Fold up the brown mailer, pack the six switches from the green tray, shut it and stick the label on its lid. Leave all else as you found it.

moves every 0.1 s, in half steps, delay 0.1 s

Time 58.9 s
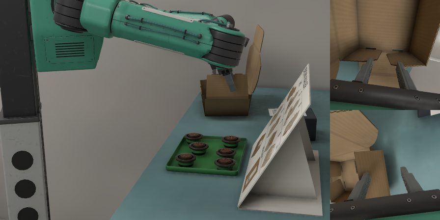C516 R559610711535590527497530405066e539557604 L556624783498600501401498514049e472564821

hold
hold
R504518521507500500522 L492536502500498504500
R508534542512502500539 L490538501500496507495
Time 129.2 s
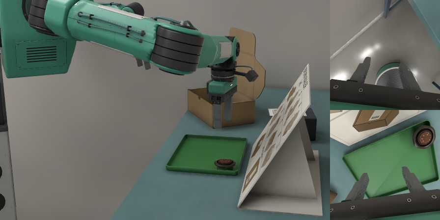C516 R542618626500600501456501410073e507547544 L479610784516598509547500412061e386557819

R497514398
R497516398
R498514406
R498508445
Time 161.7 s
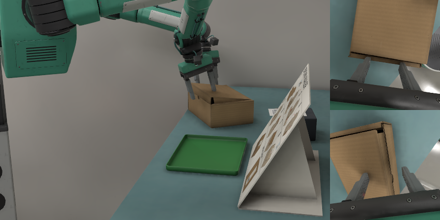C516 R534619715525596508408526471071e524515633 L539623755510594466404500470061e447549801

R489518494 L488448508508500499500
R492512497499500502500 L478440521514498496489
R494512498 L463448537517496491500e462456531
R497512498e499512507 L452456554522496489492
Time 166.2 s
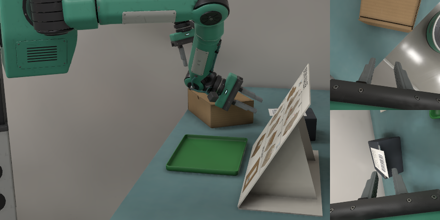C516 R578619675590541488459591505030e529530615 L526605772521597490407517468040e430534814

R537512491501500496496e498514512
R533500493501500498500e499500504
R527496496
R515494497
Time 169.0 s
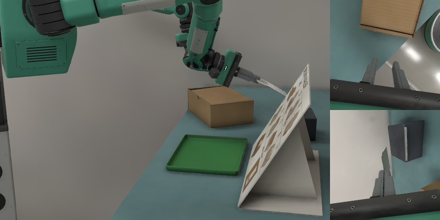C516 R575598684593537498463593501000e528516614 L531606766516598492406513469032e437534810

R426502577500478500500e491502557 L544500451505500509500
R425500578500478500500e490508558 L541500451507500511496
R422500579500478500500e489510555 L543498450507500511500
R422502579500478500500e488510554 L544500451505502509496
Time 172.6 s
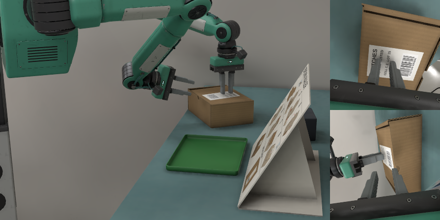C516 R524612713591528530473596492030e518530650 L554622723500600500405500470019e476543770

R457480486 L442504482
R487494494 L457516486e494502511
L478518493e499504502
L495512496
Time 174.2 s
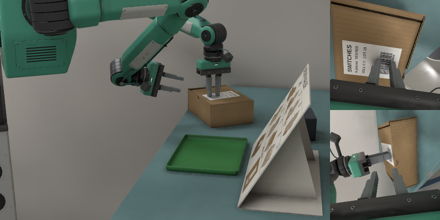C516 R515608710591528530474596492030e517529653 L542623720500600500405500470019e472542776

R501494498 L496506499499500502503
R504470495 L495480503
R509448492500500500515 L493452515502500501513
R523446480 L486438537
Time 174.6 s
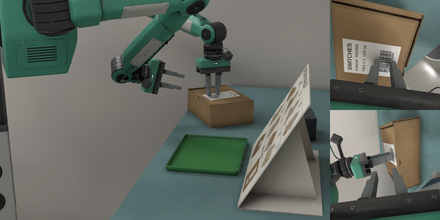C516 R516604710591528530473596492032e517527652 L542621721500600500405500470032e472542777

R542454467501502498517 L475444560500500500513e467470548
R551462461 L475452570e462472551
R553468463500500500500 L476456573499502502513
R531482476 L476458573
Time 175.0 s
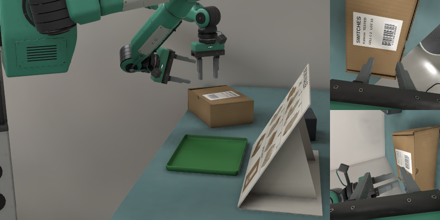C516 R525595703592528529474596492060e521516642 L537609734500600500405500470057e465534787

R510490490 L476458568
L483474540
hold
hold
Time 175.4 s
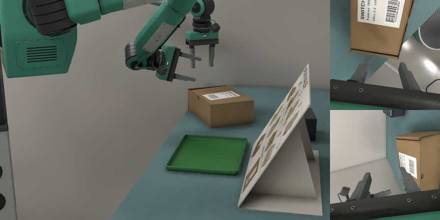C516 R528593701591528529473596492060e522512637 L534602746500600500405500470060e456531796

L501500496
Le505496497
hold
hold
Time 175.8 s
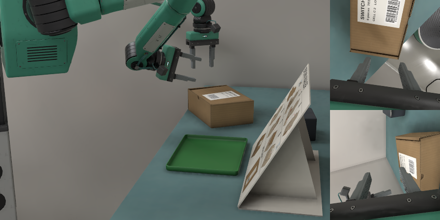C516 R529593701591528529473596492060e522512637 L534603746499600500405499470060e457531796

L497498498
hold
hold
hold
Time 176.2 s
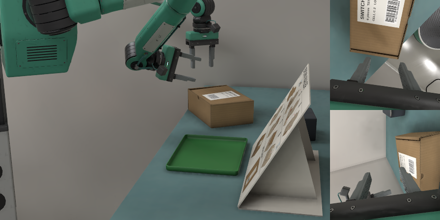C516 R528593701591528529473596492060e522512637 L534603746499600500405499470060e457530796

hold
hold
hold
hold
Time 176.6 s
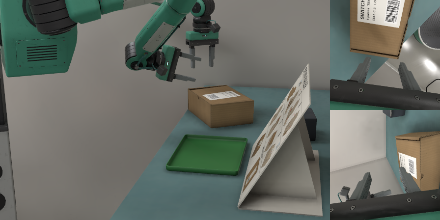C516 R528593701591528529473596492060e522512637 L534602746499600500405499470060e457530796

done
